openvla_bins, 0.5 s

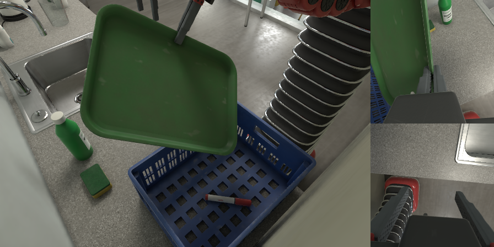R -123 -366 753, 3 61 79, -63 -60 49, 80. L -16 -208 558, -46 76 47, -31 -63 72, 3. Camera 709, -3 -61 -79

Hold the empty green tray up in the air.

128 128 128 128 128 128 255 127 127 129 127 130 128 0
